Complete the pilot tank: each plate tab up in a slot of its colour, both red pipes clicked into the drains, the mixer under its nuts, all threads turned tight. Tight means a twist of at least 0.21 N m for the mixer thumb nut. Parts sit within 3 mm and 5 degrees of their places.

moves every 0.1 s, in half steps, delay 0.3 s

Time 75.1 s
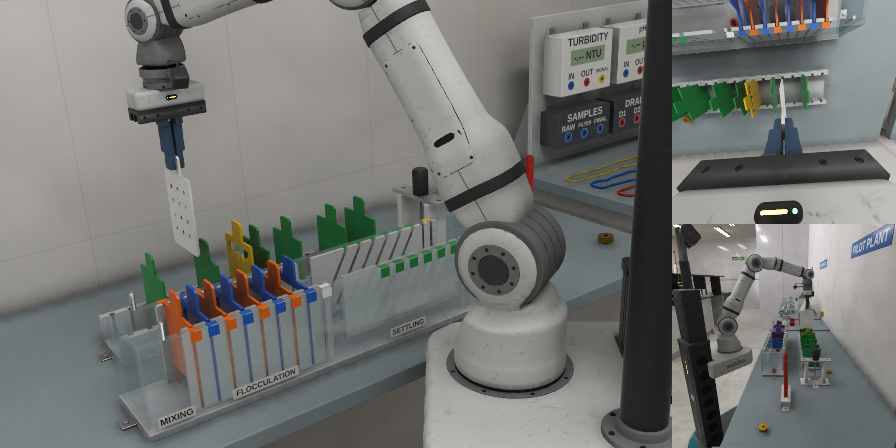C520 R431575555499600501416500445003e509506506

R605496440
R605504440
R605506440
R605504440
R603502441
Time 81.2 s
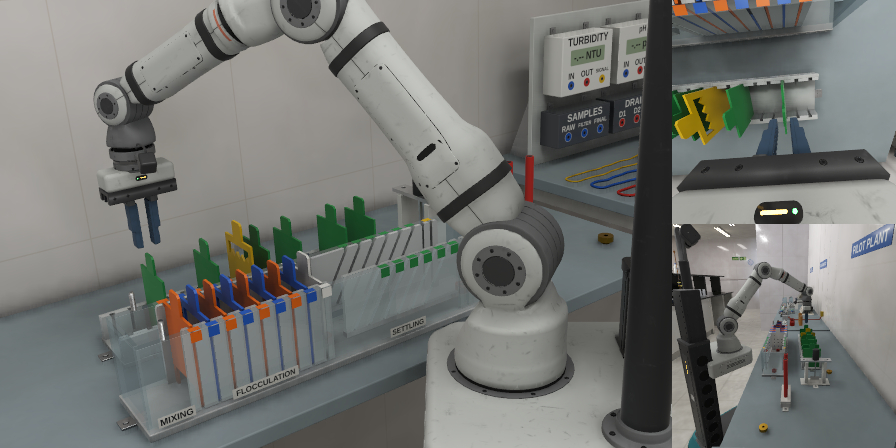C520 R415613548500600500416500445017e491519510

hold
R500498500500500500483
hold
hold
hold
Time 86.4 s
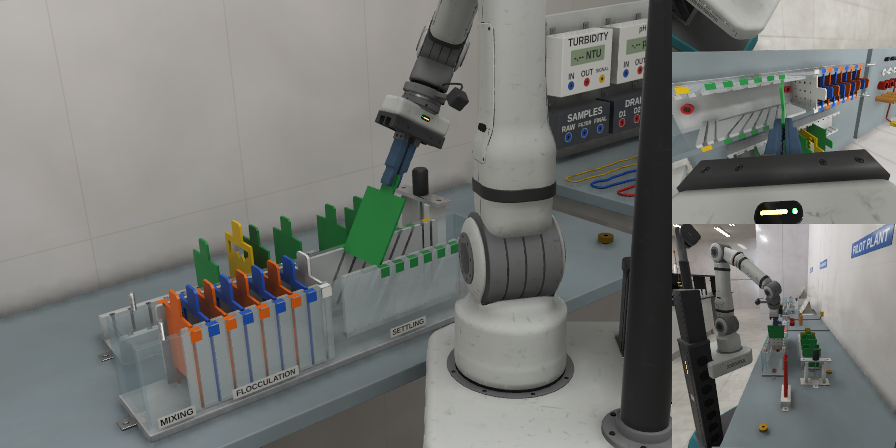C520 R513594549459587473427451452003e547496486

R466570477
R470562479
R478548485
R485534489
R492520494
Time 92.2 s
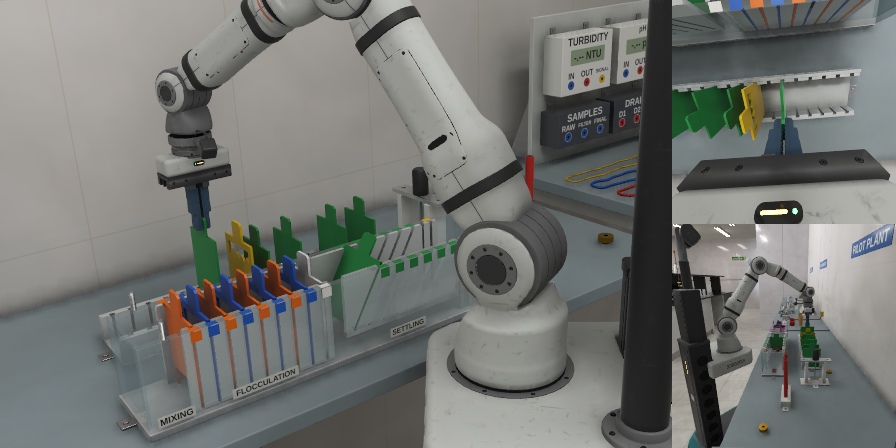C520 R435603561499600501416500445003e506510511

R527392500496500504500
R561422499494500508500
R591456499492500512500
R612484496489500515500
R616498497489500515500
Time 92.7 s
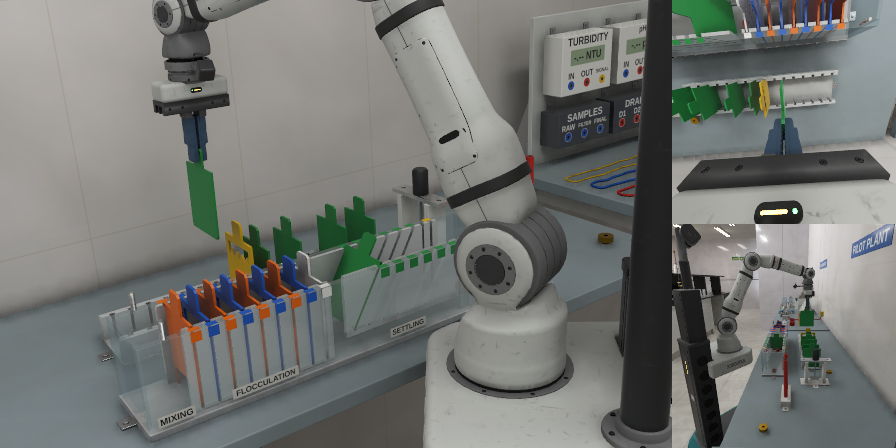C520 R441576561496600498416496445003e516504506

R616506497489500515500
R616506497489500515500
R616506497488500514500
R615506496488500514500
R613508497489500515500
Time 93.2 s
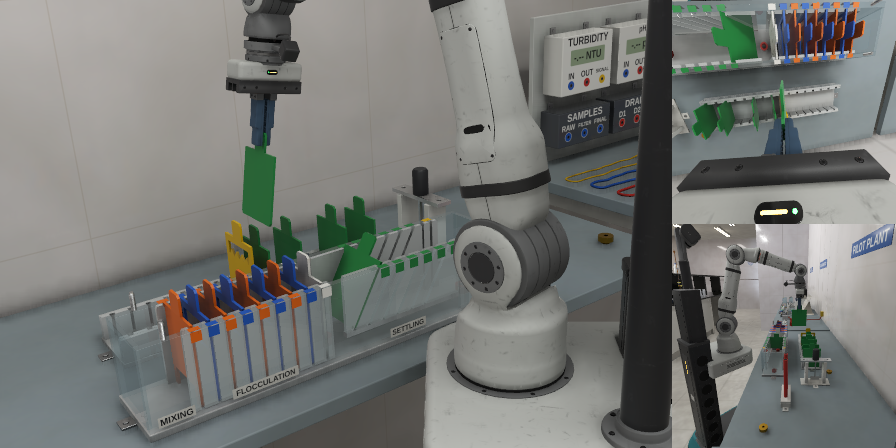C520 R470575560482598490418479446003e536497496

R615508496489500515500
R616510497489500515500
R616510497488500514500
R616510497488500514500
R612512496489500512500
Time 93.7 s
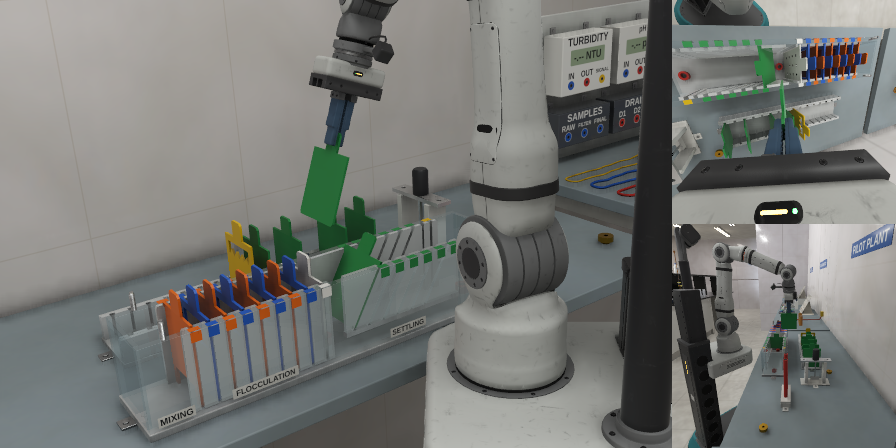C520 R499577559469593480422463449003e546496487

R596512496491500511500
R574508498494500508500
R541504501496498504500
R516502499
hold
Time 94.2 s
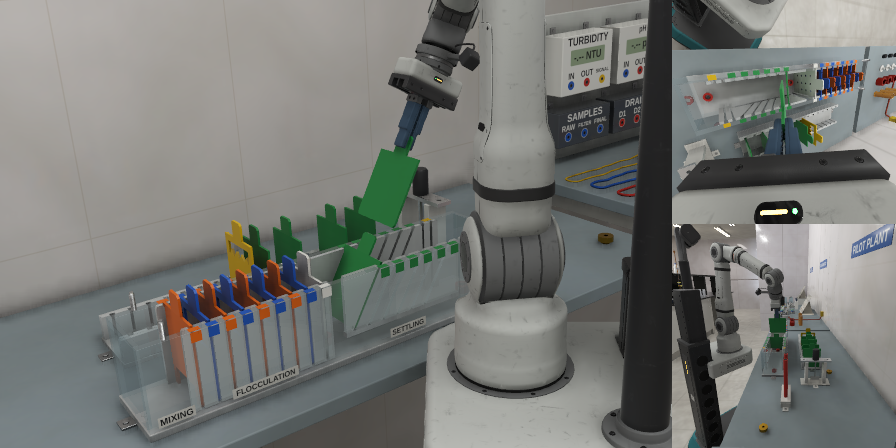C520 R524580558458587474427451452003e548496487

R500500500
hold
hold
R492514494
R485530489
R478542485501502501500
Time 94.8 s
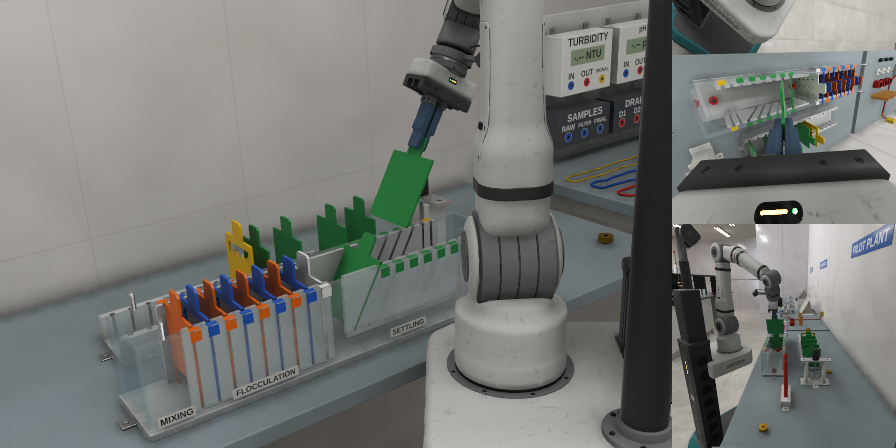C520 R526580558459587472428450452003e548496488

R480542483503502500500
R482534486
R486528491
R488526492
R486528491
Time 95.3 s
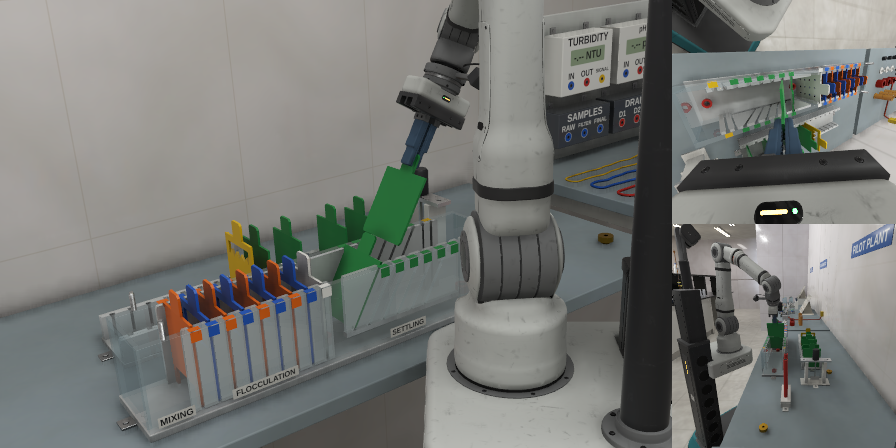C520 R522589555458587474427451452003e548496488

R482538486
R475550485
R470564482
R467570479
R467566479
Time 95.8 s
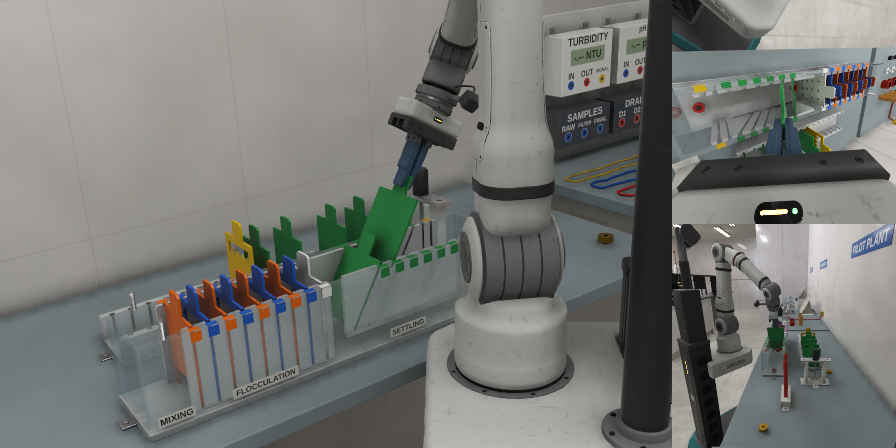C520 R518597552458587474427451452003e547496491

R473556482
R481540488
R488526492
R496512496
R499504499
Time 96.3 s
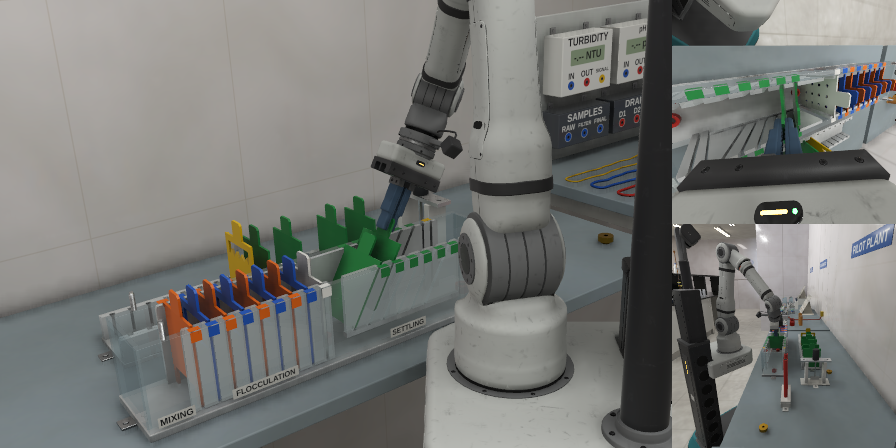C520 R510613547458587473427451452003e545497498

hold
hold
R500502500501500499511
hold
hold
hold
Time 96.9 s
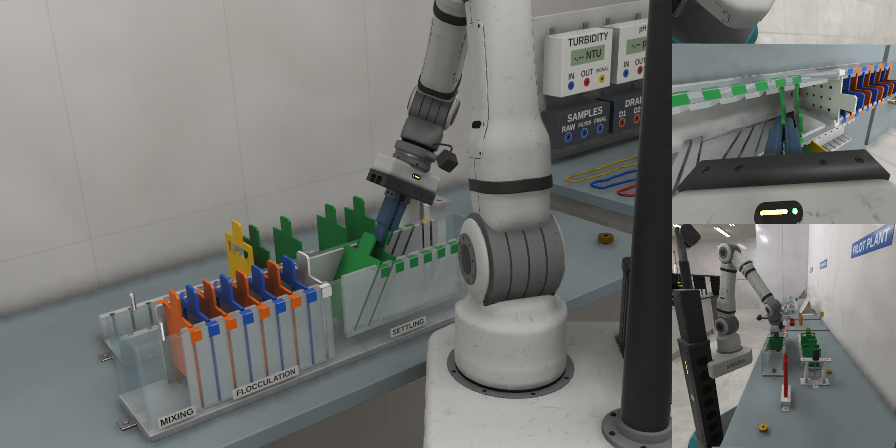C520 R509615547458587473428450452003e545497499

hold
R500500500500500500500
R506488503
R515466511
R513446520501500499500
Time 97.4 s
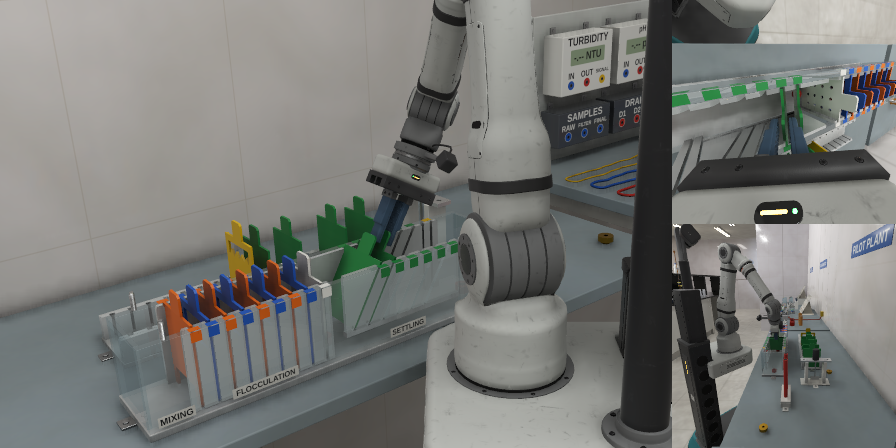C520 R509615547458587474428451452014e545497499

R501440531503500494503
R470452538506500489500
R434478541509500483500
R409500539511500479500
R400508539512500478500
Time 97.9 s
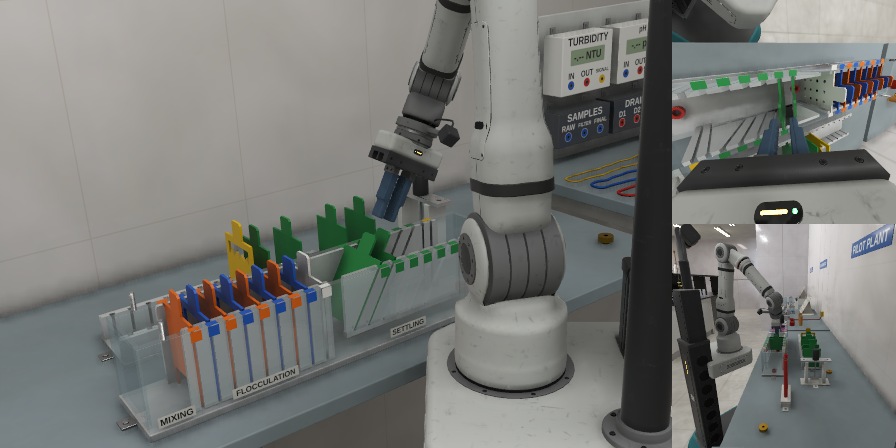C520 R509604553461589476426454451017e545496494

R400508539514500479500
R402508538515500481500
R400508539515500481500
R400508539514500479500
R400508539512500481500
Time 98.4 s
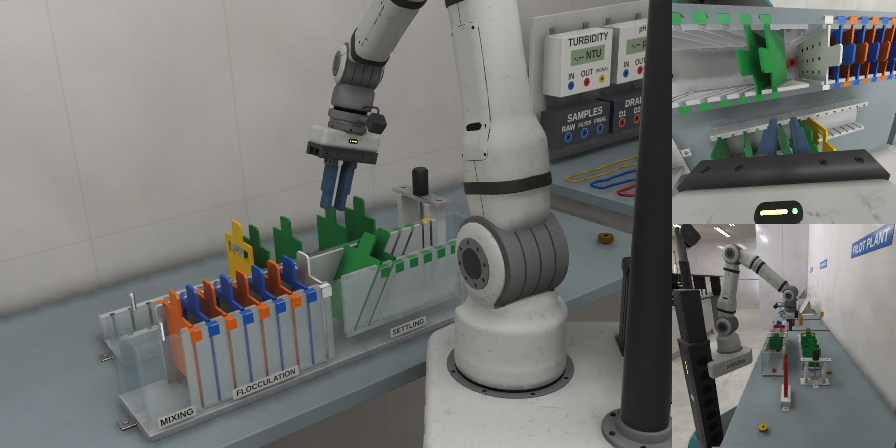C520 R486605562479597486419474447017e536499503

R402508541512500481500
R412506537512500484500
R428504528509500486500
R454502518508500490500
hold
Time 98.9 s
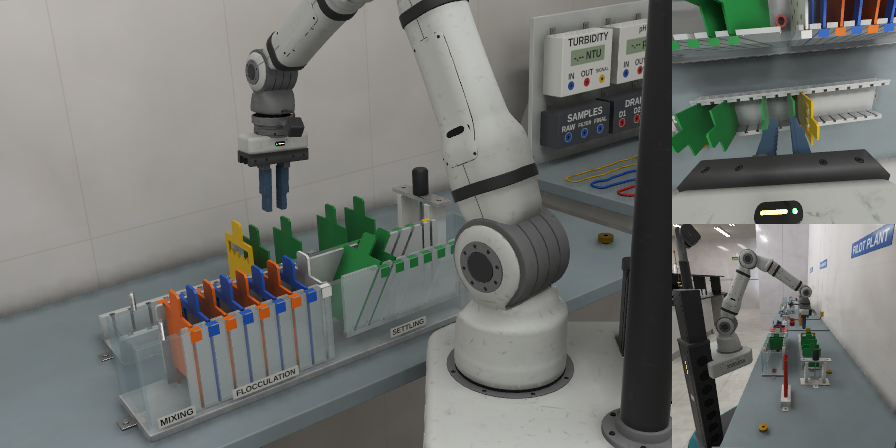C520 R461606572496600497416495445017e519505513

hold
hold
hold
R500526500
R500552500
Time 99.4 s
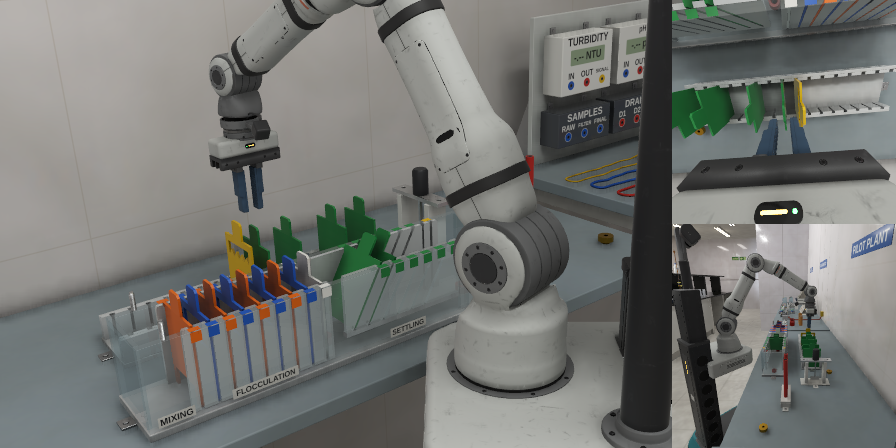C520 R455606575500600500416500445017e514508516

R500566500
R500560500501498501500
R501536499
hold
R500500500
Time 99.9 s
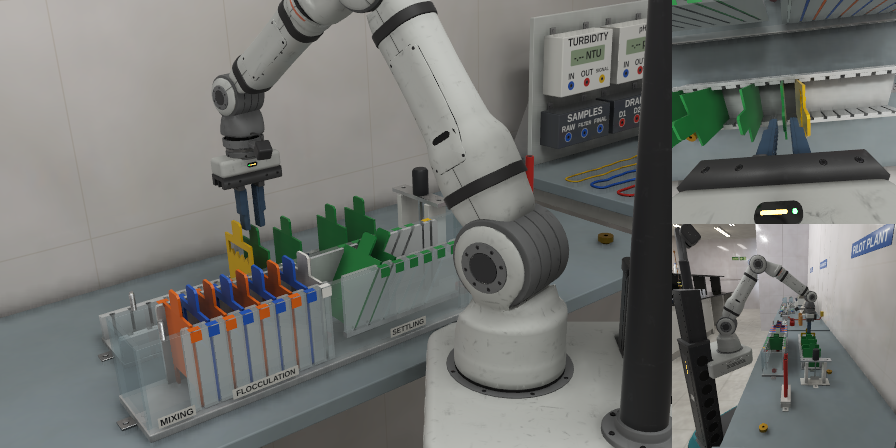C520 R455618575500600500416500445017e511511519

R500498500500500500483
hold
hold
R500500500
hold
hold
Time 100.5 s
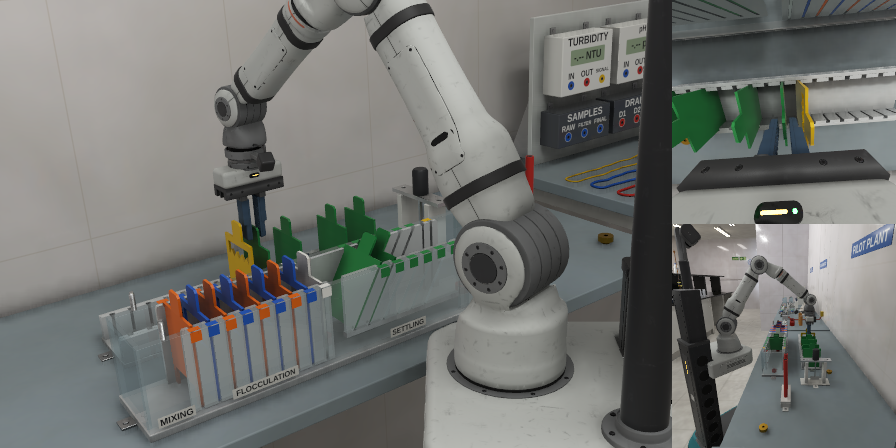C520 R455619575500600500417500445006e510511519

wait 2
R500470500
R500438500
R500404500
R500392500
R499382501
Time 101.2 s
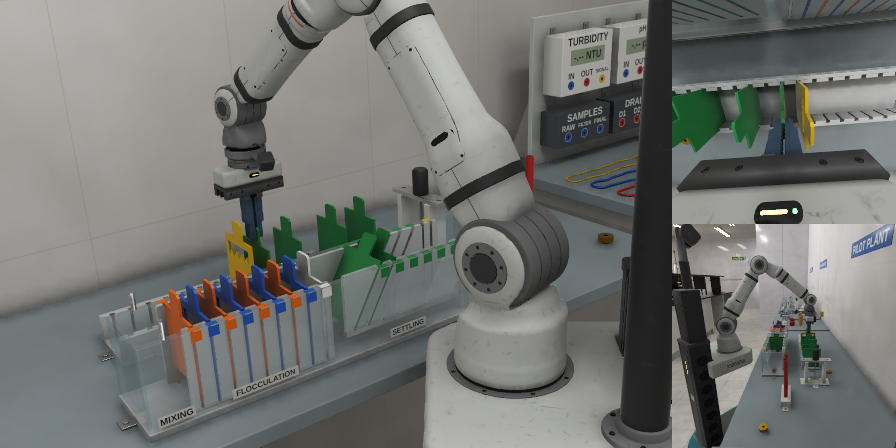C520 R455616575500600500417500445003e512509517

R503382500
R510384499499500501500
R524392497496500504500
R556422493492500510500
R588454487491500514500
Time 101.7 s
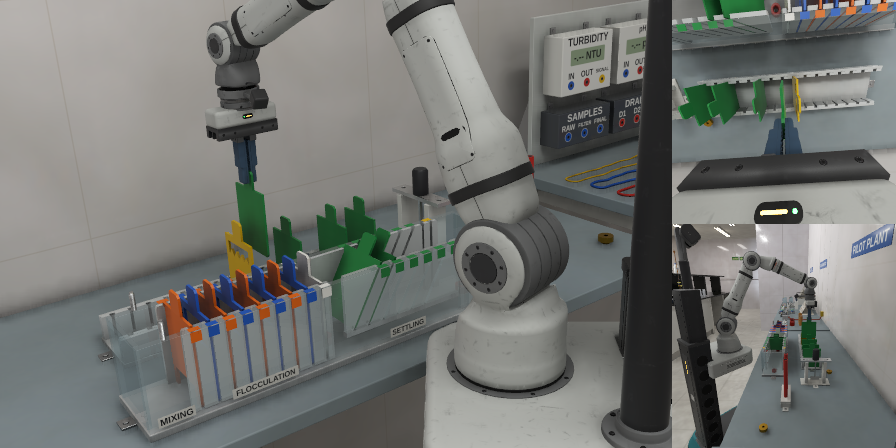C520 R456588575500600500417500445003e519504510

R610484484488500516500
R614498483488500516500
R613508484486502518500
R611508483488502519500
R613508481489500518500
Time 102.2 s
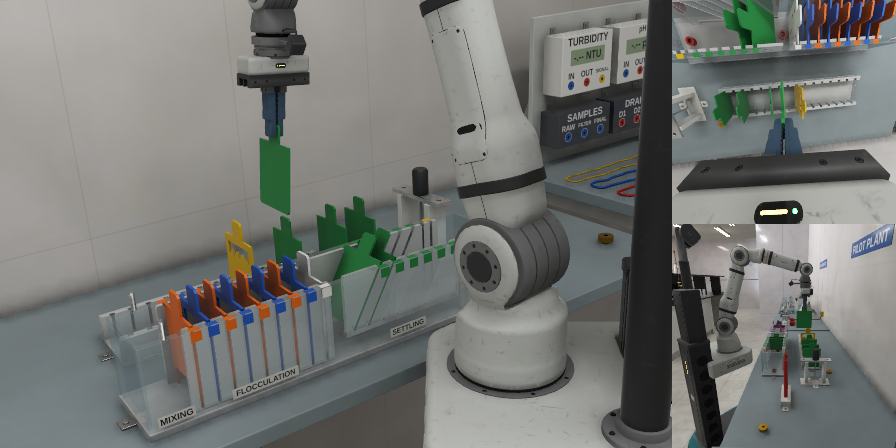C520 R474574572489599493418487445003e535498501

R613508481488500516500
R613510481488500516500
R614512483486500518500
R613514481486500518500
R608512483488500516500
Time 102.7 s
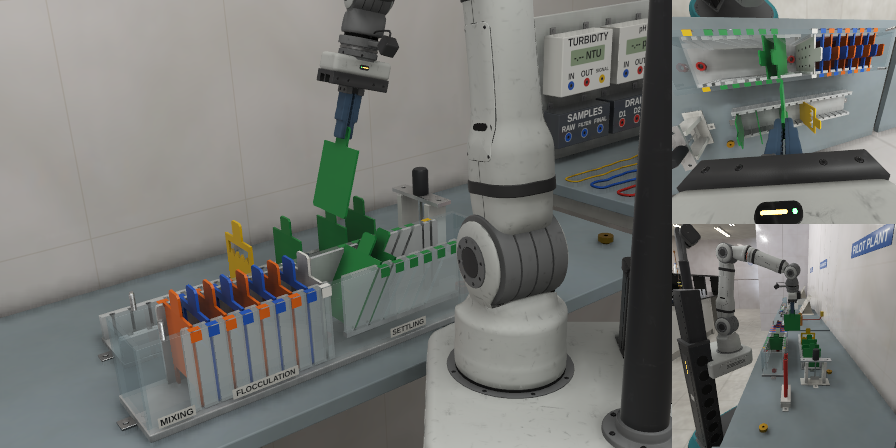C520 R502577567473595483421468448003e545496491

R593512486489500512500
R573510488492498510500
R540506493494498505500
R514502498
hold
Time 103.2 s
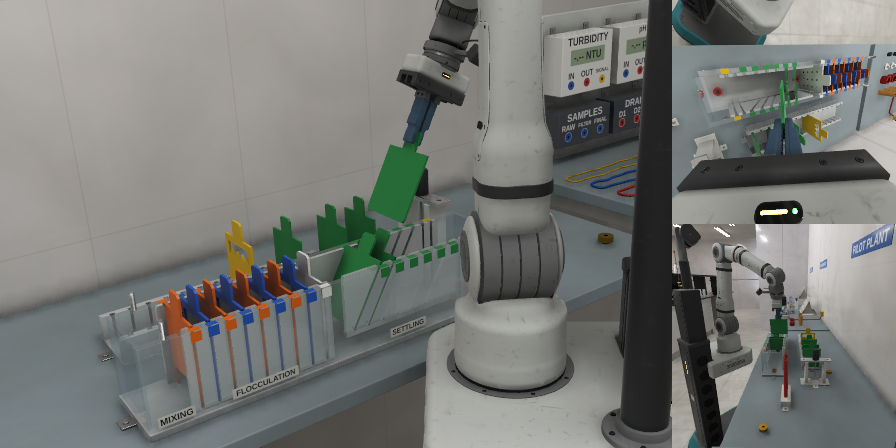C520 R529580563459587474427452452003e548496492

hold
hold
R493514495
R485530489501500499500
R480542483
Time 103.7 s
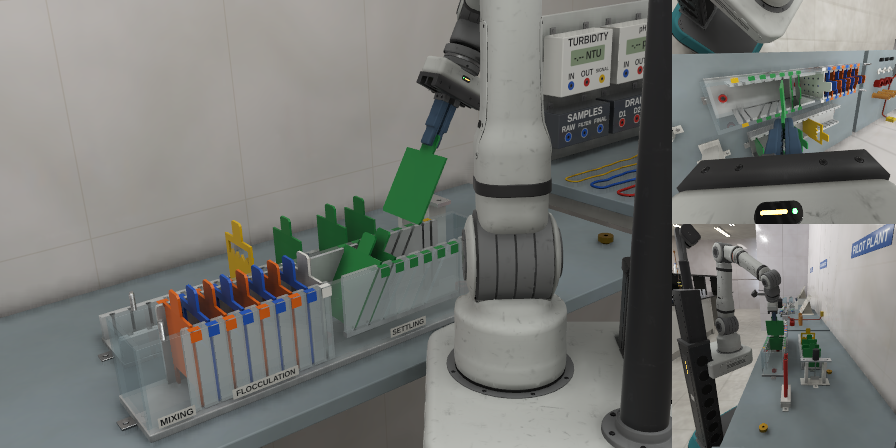C520 R532580562458586472428450452003e549496493

R480540483503502500500
R482536486
R485528489
R486526491
R486526491
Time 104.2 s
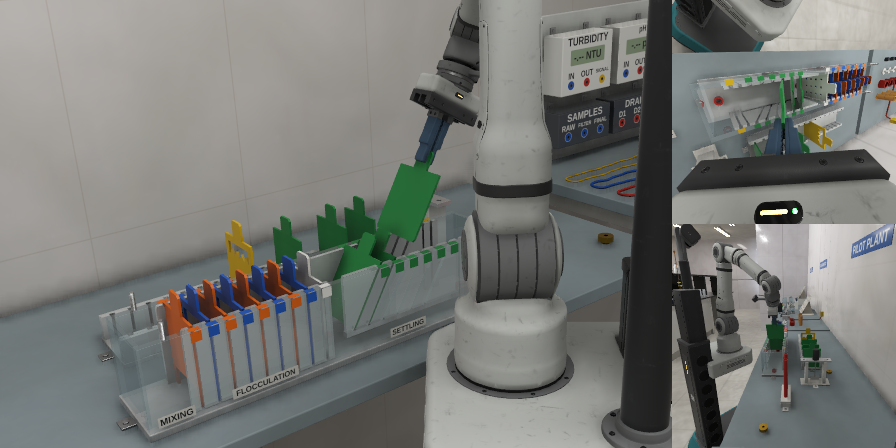C520 R528589559458587474427450452003e548496492

R482538489
R475550485
R470564482
R466570480
R468568480
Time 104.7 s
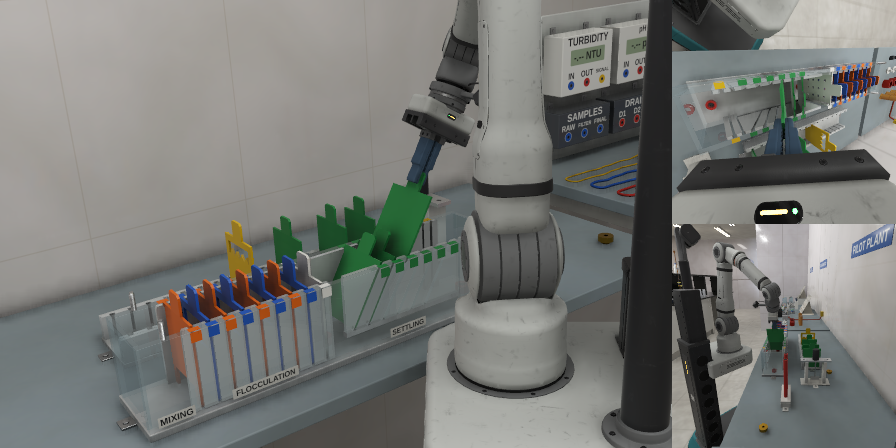C520 R524597556458587473428450452003e548496495

R473558482
R481542488501500499500
R488526492
R494512497
hold
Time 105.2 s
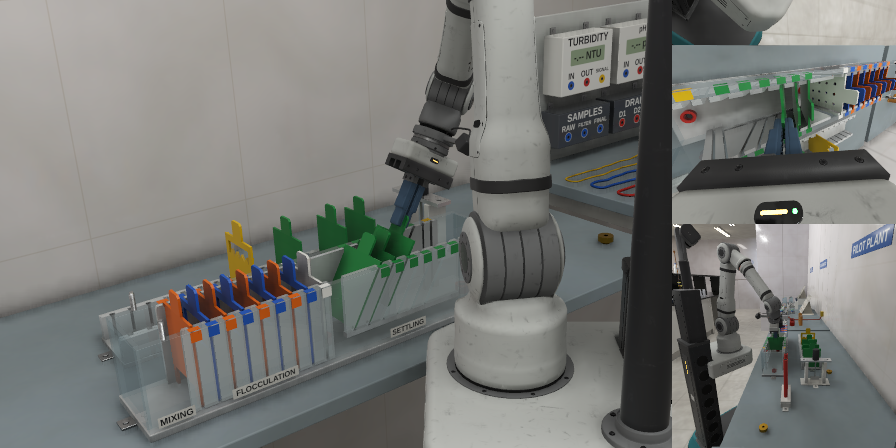C520 R516613551458587473428450452003e546498502

hold
hold
R499506499501500499511
hold
hold
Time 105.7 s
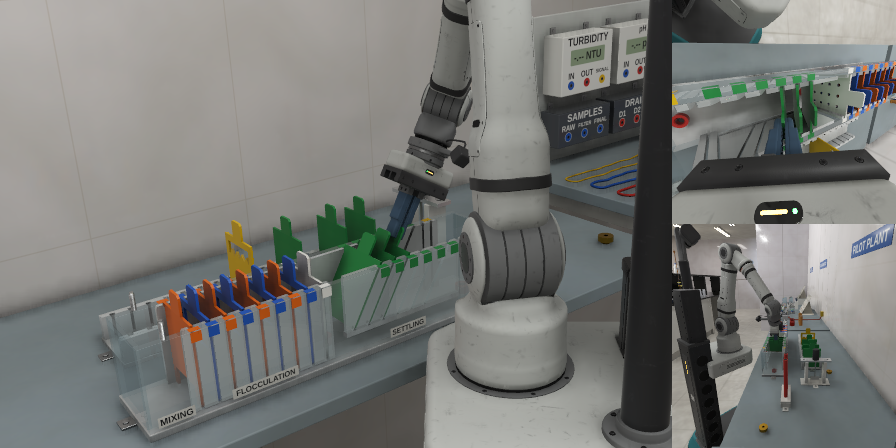C520 R515615551458587473428450452003e546498502

hold
R507486505
R516466512
R513446523500500497500
R498438537505500493500
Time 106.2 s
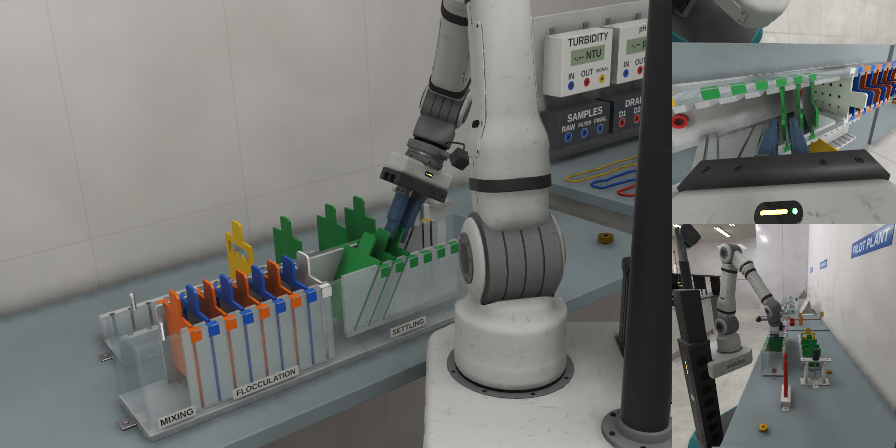C520 R515615551458587474428451452014e546498502

R465452548509500486503
R431480555512500481500
R407502555514500477500
R397510556515500475500
R397508556517500477500
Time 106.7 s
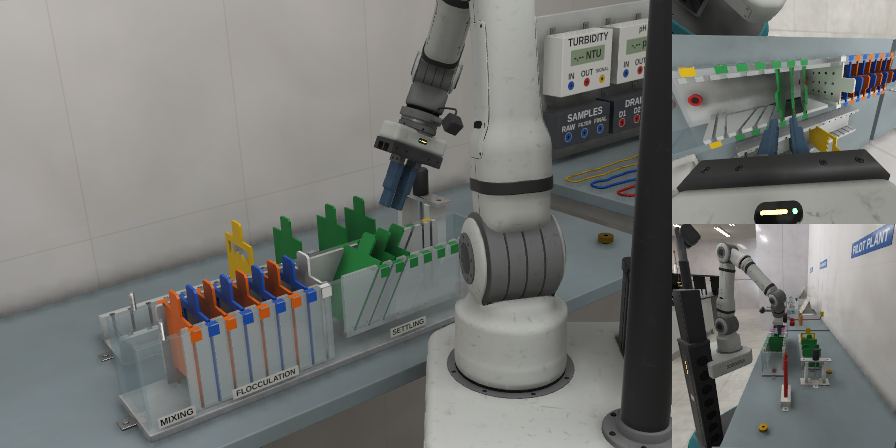C520 R511604560466592478424460449017e545497499

R397508556517500477500
R398508557517500477500
R398508555517500477500
R408508551515500478500
R424506542511500482500
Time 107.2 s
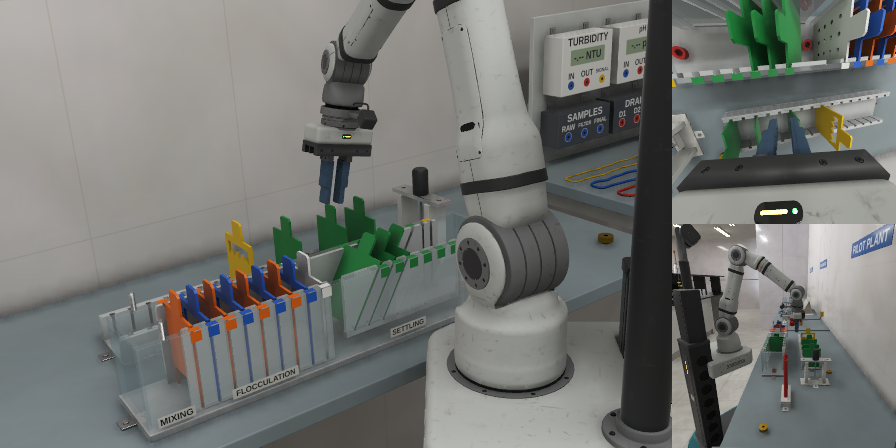C520 R485605575487599491418484446017e532501510

R449504527509500489500
R477500513
hold
hold
hold
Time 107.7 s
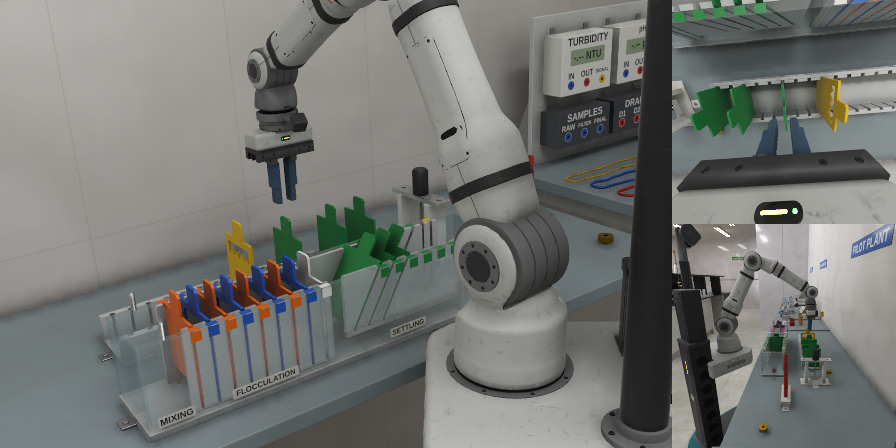C520 R468607583500600500417500445017e519507518

R500528500
R501554499
R501568499
R500558500501500501500
R501536499
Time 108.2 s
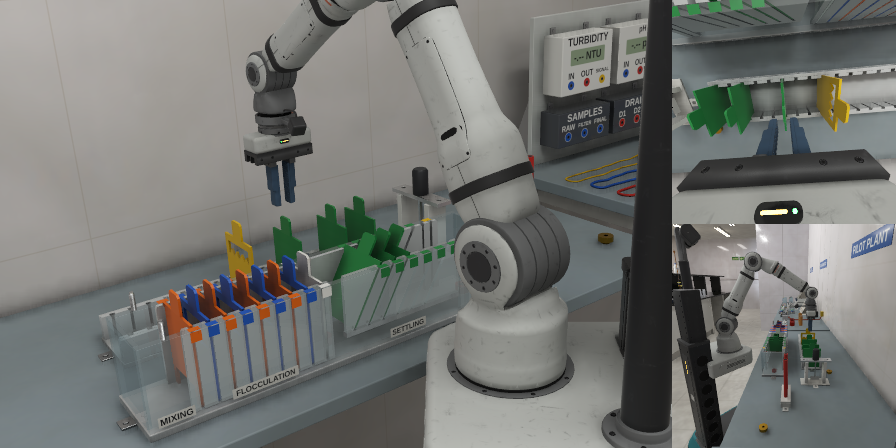C520 R469612583500600500417500445017e518508519

hold
hold
R500498500500500500483
R500500500
hold
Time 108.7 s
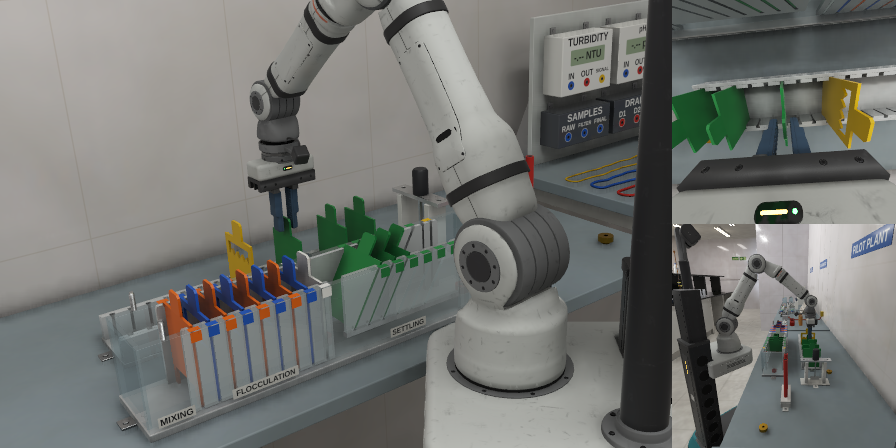C520 R469620583499600501417500445017e516510522

hold
hold
hold
hold
hold
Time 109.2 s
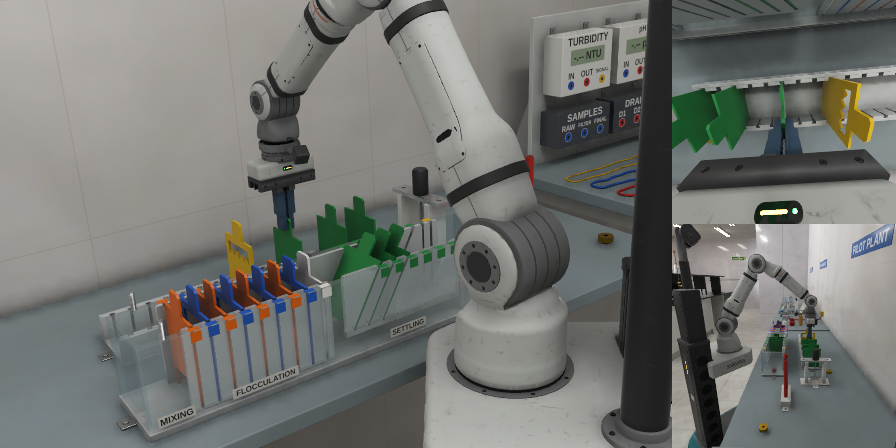C520 R469620583499600501417500445003e516510522

R500472500
R500442500
R500410500
R501398499
R500390500
R501388499
R504388499
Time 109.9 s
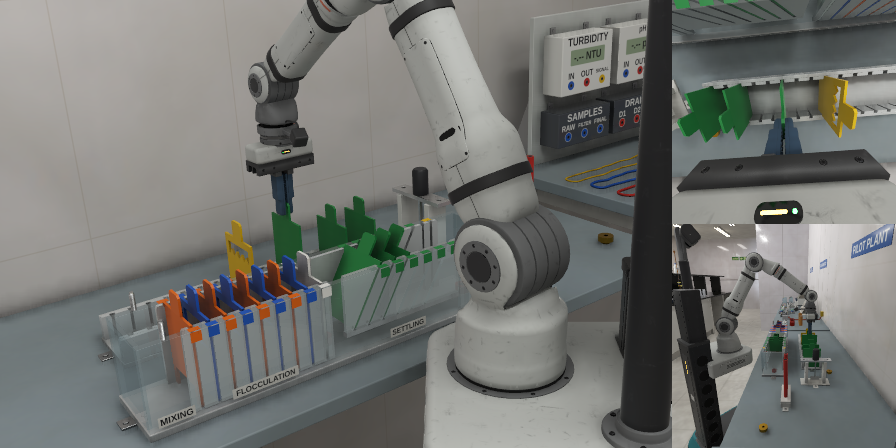C520 R469607583499600501416500445003e520506517

R513392496499500501500
R543414491494500508500
R572442484491500514500
R596472478488500516500
R602492475486500518500
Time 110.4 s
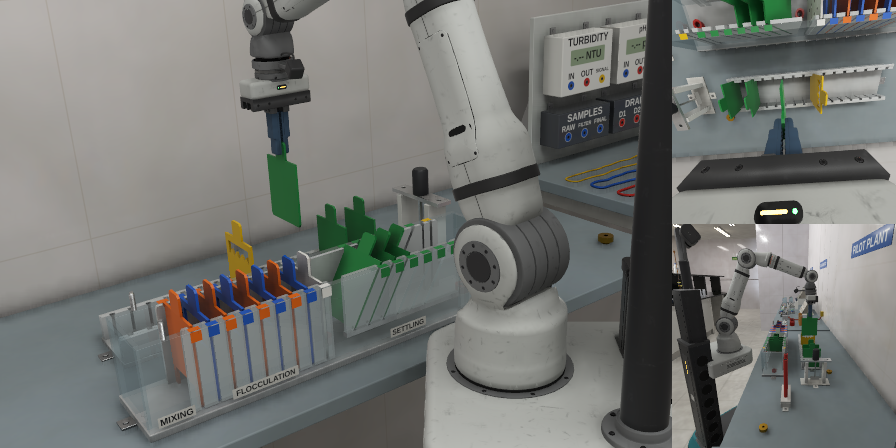C520 R471579582498600500416499445003e528502509

R605506475486500518500
R606508474486500518500
R606508474486500518500
R603508474486500518500
R605510475486500518500
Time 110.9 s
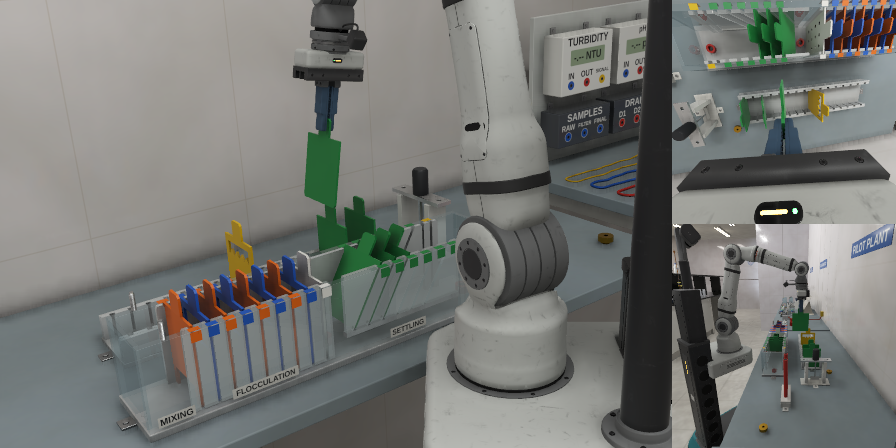C520 R495575577483598490418480446003e541497499

R606512474486500518500
R606514474486500518500
R600514474488500516500
R585512477489500512500
R564508485492500510500
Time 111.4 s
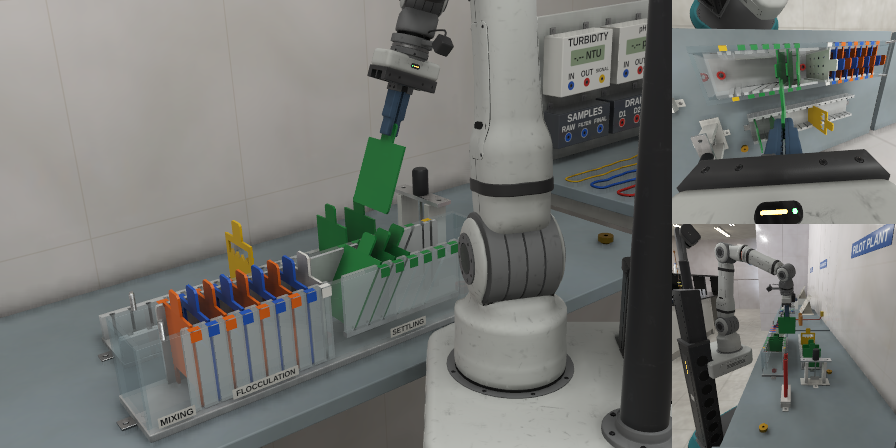C520 R521578570467592479423461449003e547496494

R536506492494500505500
hold
hold
hold
hold
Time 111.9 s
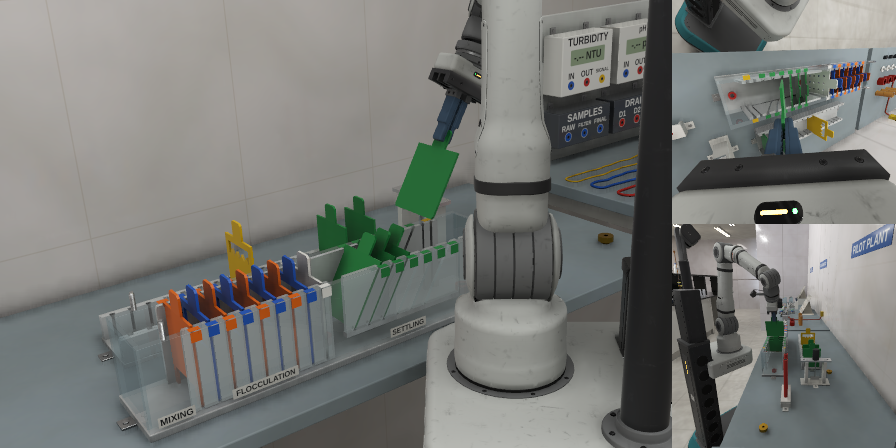C520 R538580566458586473428450453003e550497496

R493514495
R485530489
R480540483501498499500
R480540483
R482536486
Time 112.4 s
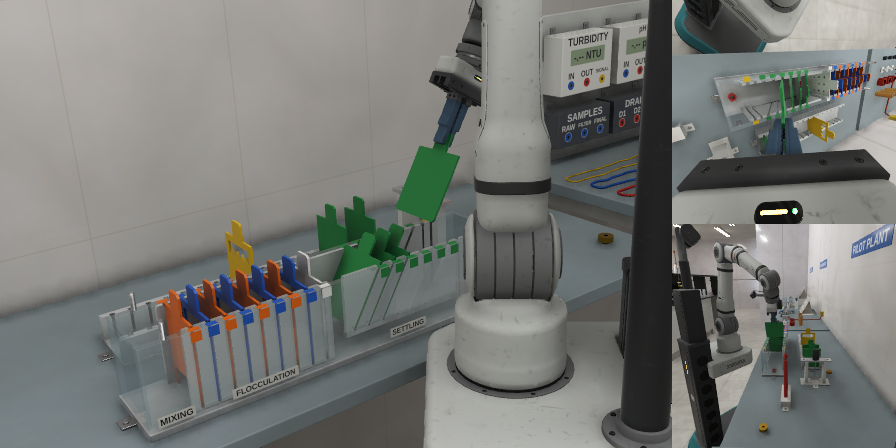C520 R536583565458587473427450453003e550497496

R486530491
R488526492
R486526491
R482538489
R475550485
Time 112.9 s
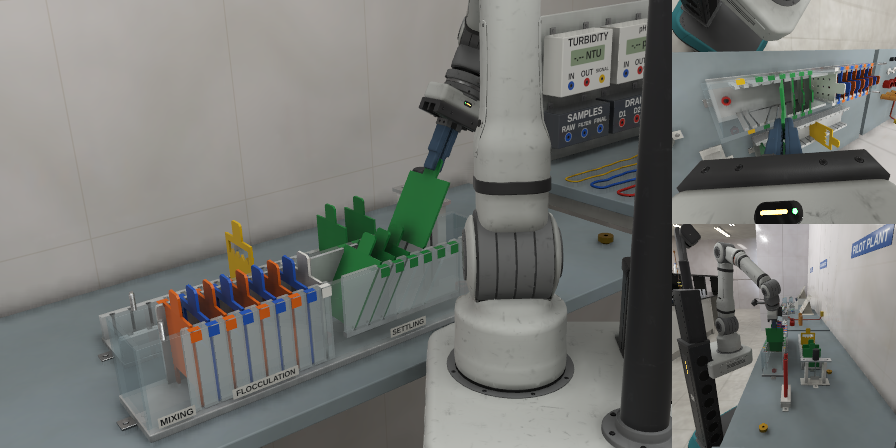C520 R532592562459587473428451452003e549497497

R470564479
R467570476
R470566479
R474556483
R481540488
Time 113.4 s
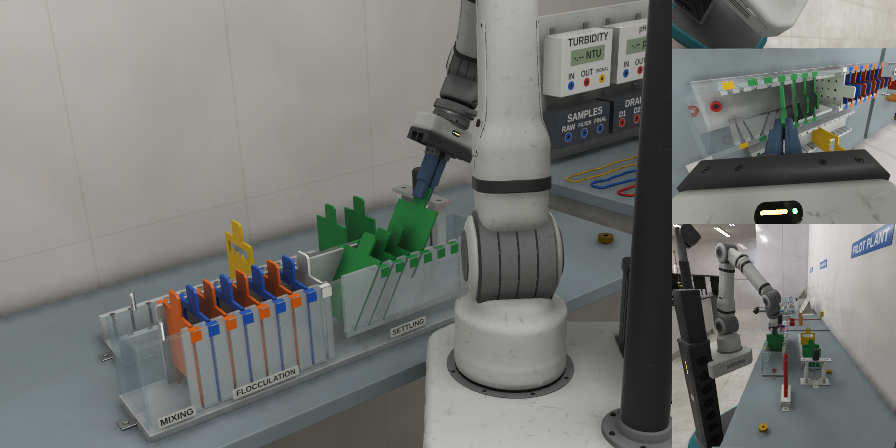C520 R525606557459587473428451452003e548497501

R488526492
R496512496
R499504499
hold
hold
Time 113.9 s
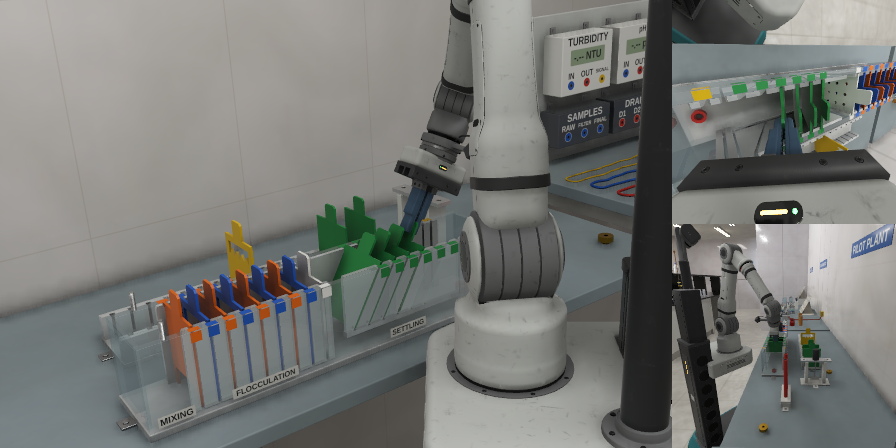C520 R521615555458587473428450452003e547498505

R500502500500500497511
hold
hold
R500502500500500500500
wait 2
R506486503
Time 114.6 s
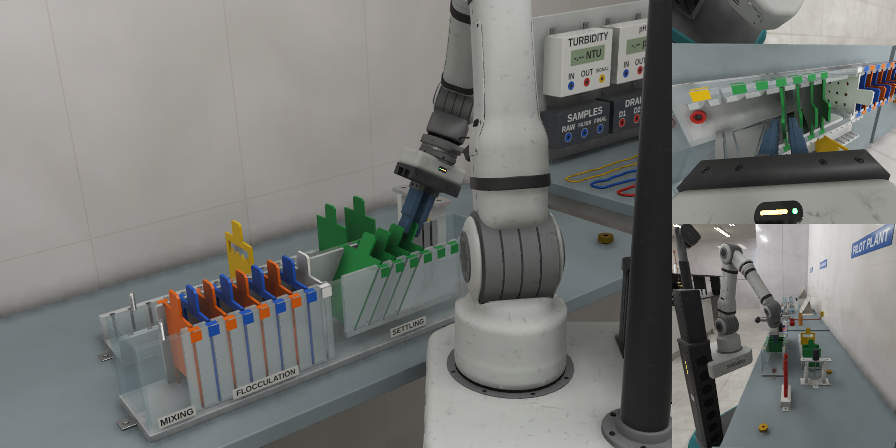C520 R521615555459587473427451452014e547498505

R515466511
R517448525503500497503
R508440541505500493500
R483452556508500488500
R453480567512500481500
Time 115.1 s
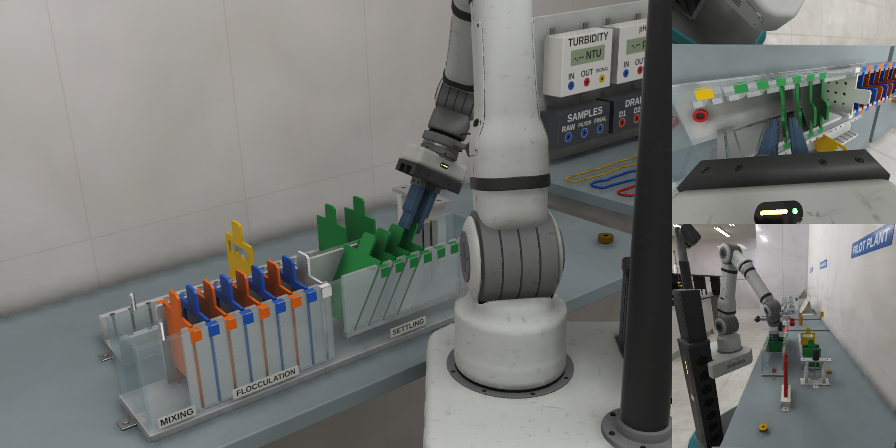C520 R523611556459587473428451452014e548498502

R431502573514500477500
R423510576515500475500
R423510576515500475500
R424510574518500475500
R424508574518500475500
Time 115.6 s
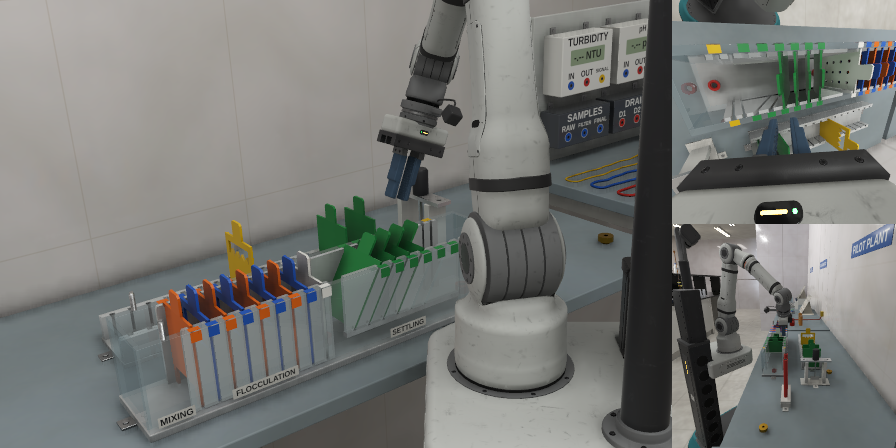C520 R514604571472594481421466448017e543499507

R426508576517500477500
R432508567514500479500
R445506555512500484500
R464502535509500489500
R485500516
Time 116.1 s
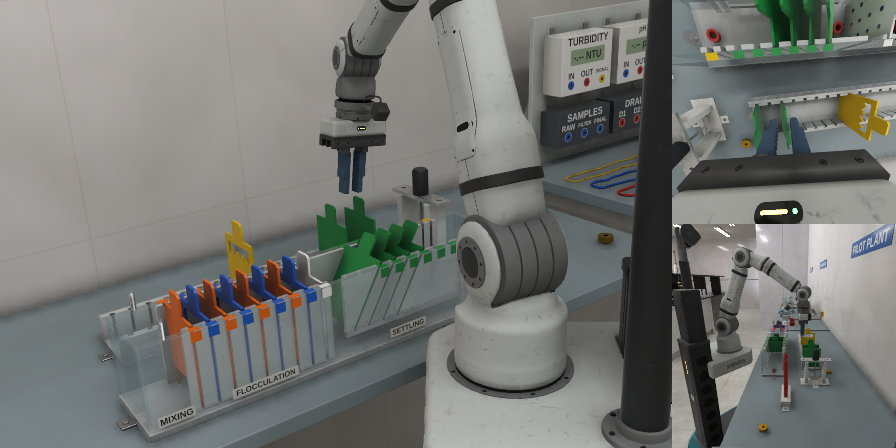C520 R495606590493600495417491445017e530505520

hold
hold
hold
hold
R500526500501500499500
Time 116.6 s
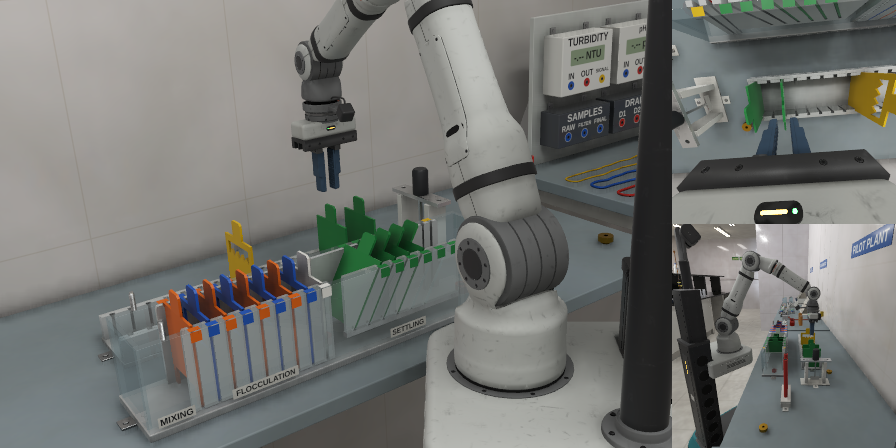C520 R489607596500600500417500445017e526507523

R501552499
R501568499
R501560499501500501500
R501536499
R500514500
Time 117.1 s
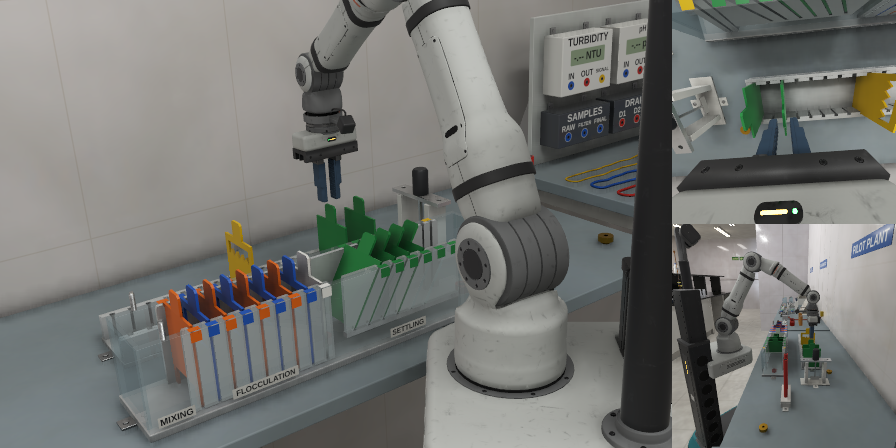C520 R489615597500600500417500445017e525509526

hold
R500500500500500500483
hold
hold
hold
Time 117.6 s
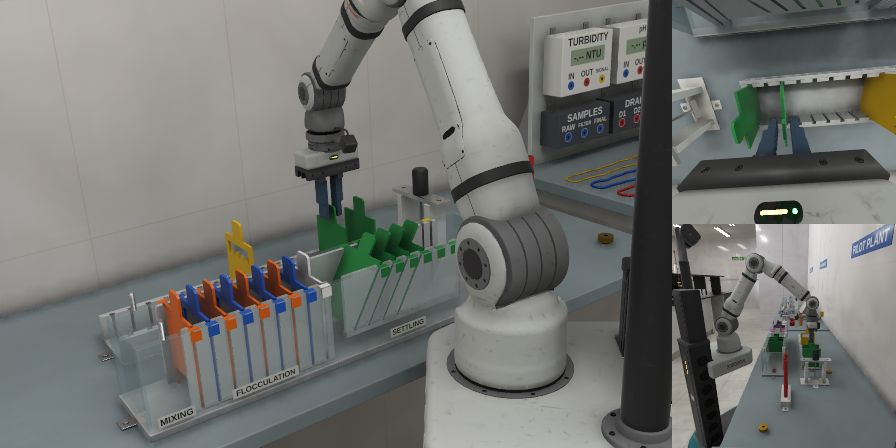C520 R489620597500600501417500445015e524510527

hold
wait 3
R500472500
R500442500
R500408500
R500396500
